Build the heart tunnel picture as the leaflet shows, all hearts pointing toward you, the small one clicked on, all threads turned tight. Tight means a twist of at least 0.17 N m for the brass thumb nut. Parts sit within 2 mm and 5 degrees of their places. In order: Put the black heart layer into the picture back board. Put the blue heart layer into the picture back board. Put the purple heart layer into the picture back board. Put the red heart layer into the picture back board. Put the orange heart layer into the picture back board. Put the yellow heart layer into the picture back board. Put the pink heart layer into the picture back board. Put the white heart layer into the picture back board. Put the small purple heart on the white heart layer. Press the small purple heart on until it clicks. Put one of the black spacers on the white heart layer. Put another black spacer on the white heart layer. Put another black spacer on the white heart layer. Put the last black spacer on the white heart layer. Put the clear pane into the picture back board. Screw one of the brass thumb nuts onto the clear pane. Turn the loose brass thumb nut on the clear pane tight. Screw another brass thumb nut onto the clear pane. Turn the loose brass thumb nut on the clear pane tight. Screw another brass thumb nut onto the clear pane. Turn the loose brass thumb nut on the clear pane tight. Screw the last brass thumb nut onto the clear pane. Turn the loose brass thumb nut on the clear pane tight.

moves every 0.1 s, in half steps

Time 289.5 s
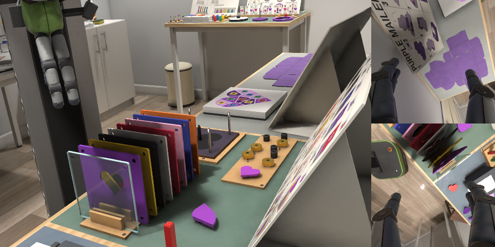C522 R443545413500600500544500410126t500425646i512574647m488574647e402458463 L614520562500600500456500590126t500575645i512426647m488426647e540437564

R494496506 L492496501
R493490508 L492490501
R493476508e500482500 L492476501e498486498
R493458508e500466502 L492458501e500462498
R494446506e500452502 L490446503e500450498
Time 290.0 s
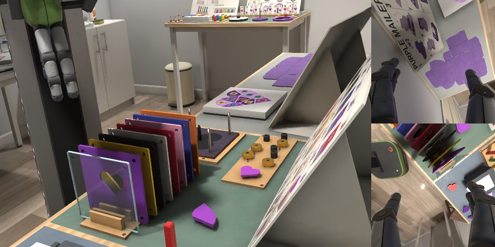C522 R443541413500600500544500410126t500425646i512574647m488574647e402456463 L614516562500600500456500590126t500575645i512426647m488426647e540434564

R492446507e500450500 L490446503e498456498
R492458507e500456500 L490456503e498474500
R492474507e500472500 Le496494498
Re498488502
hold
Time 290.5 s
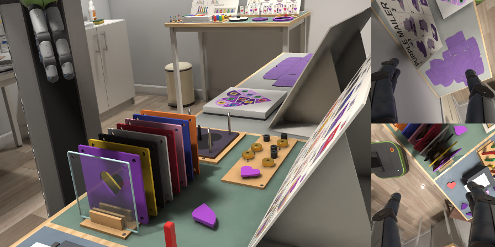C522 R443535414500600500544500410126t500425646i512574647m488574647e402448463 L614510562500600500456500590126t500575645i512426647m488426647e540427564

hold
hold
hold
hold
Lt500503499i500497499m500497499
Lt500512494i500488494m500488494
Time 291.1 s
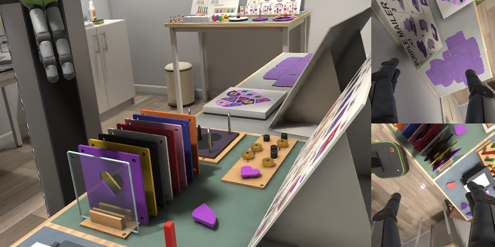C522 R443535413500600500544500410126t500425646i512574647m488574647e402448463 L614510562500600500456500590126t500576645i512425646m488425646e540427564

Lt500521487i500479488m500479488
Lt500523483i500476484m500476484
Lt500516487i500483487m500483487
hold
hold
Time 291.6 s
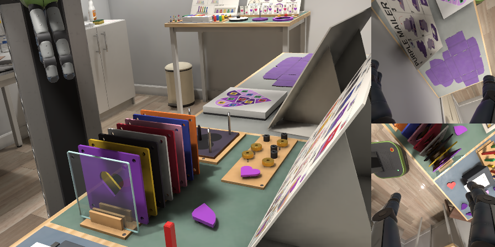C522 R443535413500600500544500410126t500425646i512574647m488574647e402448463 L614510562500600500456500590126t500601628i512399630m488399630e540428564

hold
R494504506498504500500t500502500i500498500m500498500 L496500496496498496500t500497502i500503502m500503502
R494514506494508500500t500511500i500489500m500489500e496518506 L503506488492496493500t500488509i500512508m500512508e494536500
R492528505492514499500t500512500i500488500m500488500e489542515 L508514474487492489500t500487509i500513508m500513508e486570499
R492536505490520499500t500511499i500489499m500489499 L510520465483490485500t500489508i500512508m500512508e482588499
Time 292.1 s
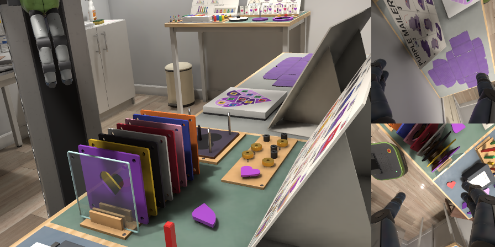C522 R443538413500600497539498408109t500436646i512562647m488562647e401451464 L616512559503600495453506588126t500590636i512411637m488411637e540431564

R490544507488524501500t500510499i500490499m500490499 L507524452479488483500t500492505i500508505m500508505e472600498
R489548509486528501500t500511500i500489500m500489500 L502524444477488480500t500494504i500506504m500506504
R485550513484530499500t500512500i500488500m500488500 L492526439475486480500t500496502i500502501m500502501
R485550515486532499500t500512500i500488500m500488500 L486522435475486480500t500488505i500509504m500509504
R483548519486532499500t500512500i500488500m500488500 L476522432475486482500t500497501i500503501m500503501
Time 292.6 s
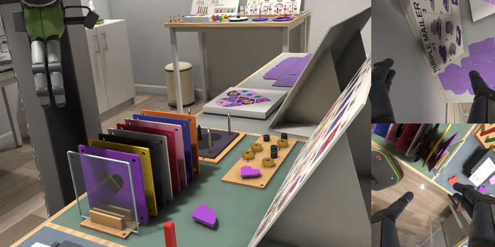C522 R441549415497599488519488403074t500453645i512545646m488545646e396467471 L617518547518596481447526581126t500578643i512420643m488420643e532454563

R483546519488532499500t500512500i500488500m500488500 L468520430477486482500t500490504i500508503m500508503
R480544523488532497500t500512500i500488500m500488500 L459522427477486484500t500504499i500499500m500499500
R480542525490532497500t500512500i500488500m500488500 L451522427477484486500i500497500m500497500
R478540529490532497500t500512500i500488500m500488500 L441522424477484488500t500506498i500496499m500496499
R478536531492532497500t500512500i500488500m500488500 L433522424477484490500
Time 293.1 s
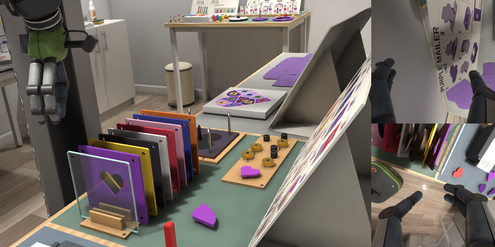C522 R438558419494598481496481402038t500472646i512527647m488527647e390480480 L608523531530590468442544569126t500581642i512419643m488419643e520472562

R476534535492532497500t500512500i500488500m500488500 L425522423476484492500
R473530538494532498500t500512500i500488500m500488500 L419522425476482496500
R473530540494534498500t500503499i500498499m500498499 L411524426478482499500
R473526542494534496500t500512496i500491497m500491497 L404524428480482501500
R473524546496534496500t500503500i500497500m500497500 L396526429482480503500
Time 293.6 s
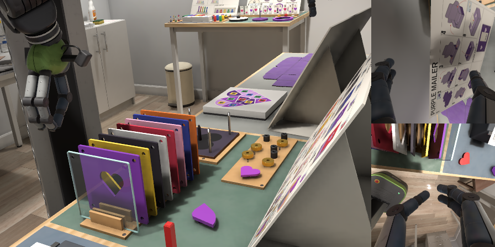C522 R433564427491597478472477407010t500487644i512514645m488514645e382491490 L591528514538583459435555553126t500582642i512419643m488419643e504487560

R471522548496532496500t500510497i500492498m500492498 L390528431482478507500
R471520552498534496500t500499502i500500502m500500502 L382530434483478511500
R470516554498534496500t500503499i500498499m500498499 L376534438485478513500
R470512556500534494500t500511495i500491497m500491497 L369536443487476515500
R470510558500532494500t500501500i500498500m500498500 L365538447489474517500
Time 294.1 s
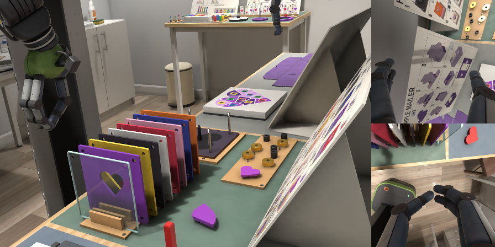C522 R427568438489597480450477417000t500496641i512507644m488507644e373499502 L566535501538582457423554535126t500582642i512419643m488419643e487497561

R470508560502534494500t500505498i500495499m500495499 L359540453493474522500
R470506562502534494500t500492504i500505502m500505502 L352544458496472526500
R470502564504534494500t500493503i500504502m500504502 L344548468500472528500
R470498566505532492500 L339550478504470530500
R470494568507532492500 L332552487508470533500
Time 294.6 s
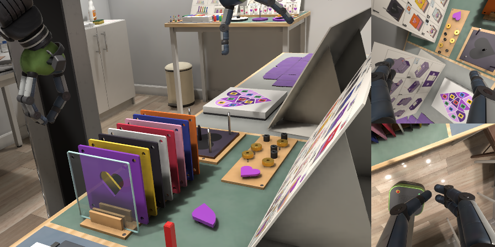C522 R421569451489598485430481431005t500488645i512511647m488511647e364505515 L534545493531588464409539516126t500582642i512419643m488419643e470504565

R469492570507532492500 L328554497512468535500
R469488572508532493500 L321556509518468537500
R471486572508532493500 L320556519524468540500
R474484568508530493500 L326552531528470538500
R478482563508528493500 L339548538530472536500
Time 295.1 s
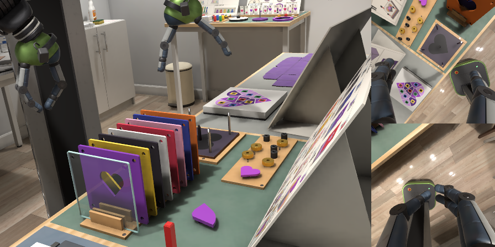C522 R416566466492599493415489448006t500488645i512511647m488511647e354508528 L497557496513598484401513498126t500582642i512419643m488419643e456507573

R483484553508522495500 L365538537528476530500
R485486539506516494500 L398528534523482521500
R492490526 L438516522515488513500
R495496512
R500498504500502500500 L492500503502498504500
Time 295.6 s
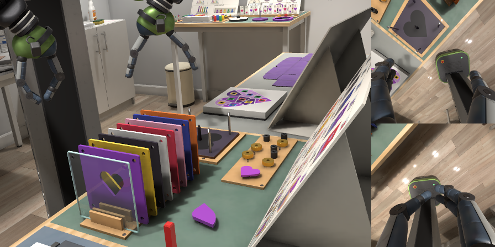C522 R414564472494600497411493456006t500488645i512511647m488511647e349508535 L480562501502600498401502488126t500582642i512419643m488419643e451508578

hold
hold
hold
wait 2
R496498504 L498498504
hold
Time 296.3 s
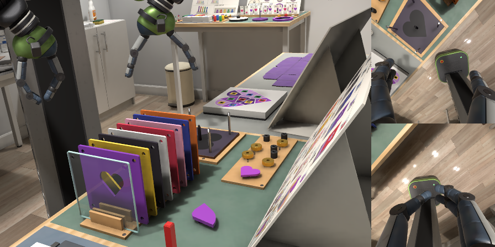C522 R414564472494600497410493456006t500488645i512511647m488511647e349508535 L480562501501600498401501488126t500582642i512419643m488419643e451508578

hold
hold
hold
B502498503
B507493510
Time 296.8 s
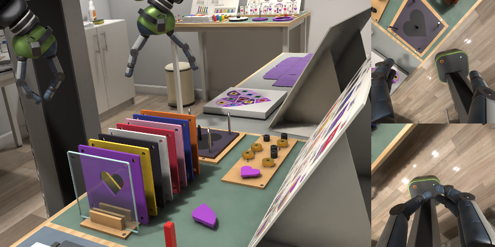C522 R414564472494600497411493456006t500488645i512511647m488511647e348508535 L480562502501600498401501487126t500582642i512419643m488419643e451508578

B516486521
B525479533
B533472543
B539467552
B545463560
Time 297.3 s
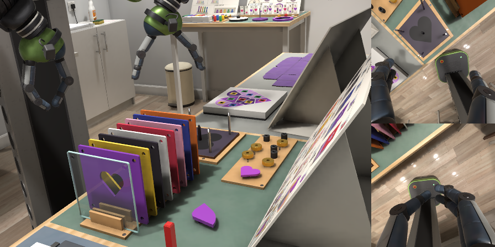C522 R424564456495600496418493443006t500488645i512511647m488511647e350508512 L485562495502600498404501473126t500582642i512419643m488419643e446508568

B550460565
B553457569
B554457570
B553457570
B551459567
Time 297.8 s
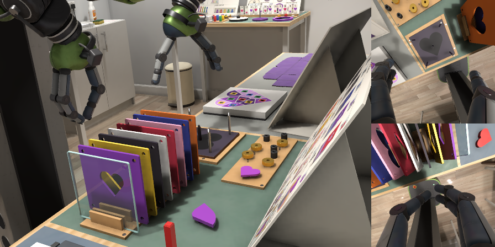C522 R447564433496600495435493424006t500488645i512511647m488511647e362508469 L497562486502600499414501449126t500582642i512419643m488419643e441508548

B547461563
B542465556
B536470548
B529476538
B520483528
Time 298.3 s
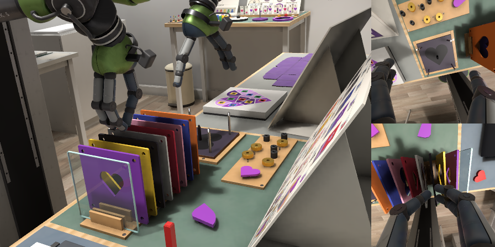C522 R467565420497600494449493414006t500488645i512511647m488511647e377508439 L507562481502600499424501435126t500582642i512419643m488419643e440508531

B512490516
hold
hold
hold
hold
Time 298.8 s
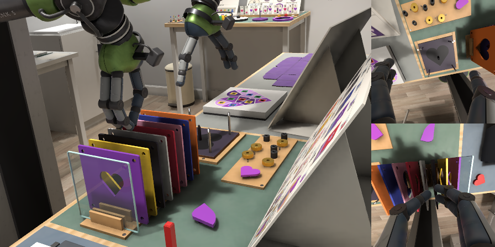C522 R469564421497600494451493413006t500488645i512511647m488511647e380508435 L507562482502600499425501434126t500582642i512419643m488419643e440508529

hold
hold
hold
hold
hold
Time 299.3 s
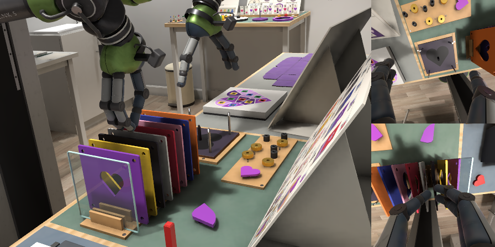C522 R470564420497600494451493413006t500488645i512511647m488511647e380508435 L508562482502600499425501434126t500582642i512419643m488419643e440508529

R488512499
R480526495
R480538493
R488540495
R496528500
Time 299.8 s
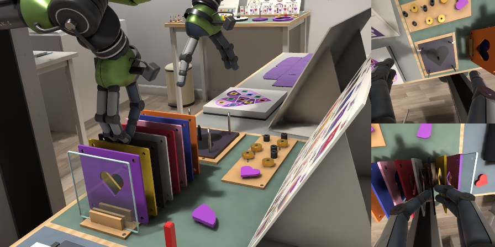C522 R467570419497600494451493413006t500488645i512511647m488511647e379508436 L508562482502600499425501434126t500582642i512419643m488419643e440508529

hold
hold
hold
hold
Rt500504500i500495500m500495500
hold
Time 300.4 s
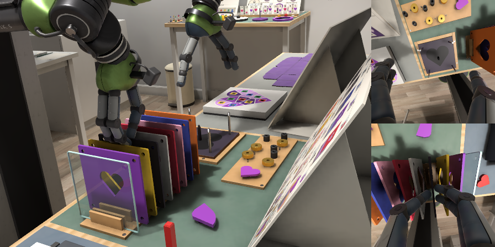C522 R467571419497600494451493413005t500489645i512510647m488510647e379508436 L508562482502600499425501434126t500582642i512419643m488419643e440508529

Rt500505500i500495500m500495500
Rt500505498i500496498m500496498
Rt500515492i500488494m500488494
R498500500t500524485i500481489m500481489
Rt500526483i500479488m500479488
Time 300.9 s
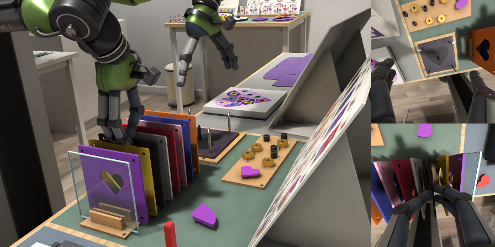C522 R467572419497600494451493413000t500492645i512507646m488507646e379508436 L508562482502600499425501434126t500582642i512419643m488419643e440508529

Ri500478488m500478488
Rt500525485
hold
hold
R498494500
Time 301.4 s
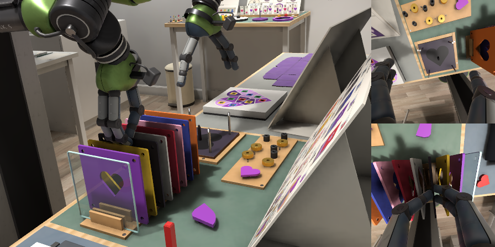C522 R467572419497600494451493413000t500493644i512507646m488507646e379508436 L508562482502600499425501434126t500582642i512419643m488419643e440508529

R498474500 L496498500496504496500
R498446502 L490496497491508491500
R498404502 L484496495481514485500
R498368502 L478494495473520478500
R498344502 L474494494470524474500
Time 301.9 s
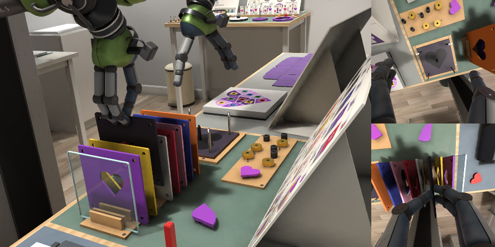C522 R467558419497600494451493413000t500493644i512507646m488507646e378508436 L506561481509599490421501439126t500582642i512419643m488419643e435508531

R500340506502498500500 L472494492466528472500
R516362525510486495500 L474494492466528472500
R535392548521470489500 L475494490464528470500
R554432572533456482500 L475494490464528470500
R563462586539446478500 L474496492466528470500
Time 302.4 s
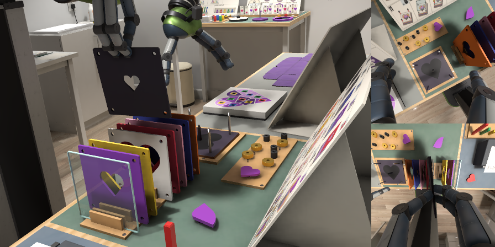C522 R472532426503600503463504407000t500493644i512507646m488507646e387508433 L501560478524589462411505455126t500582642i512419643m488419643e422507536

R568480595544442477500 L472496492466530470500
R570490597544442477500 L472494492466528470500
R572516597544442477500 L473494490464528472500
R570548595542446477500 L475496490464528472500
R563588584535454480500 L479502485466526474500
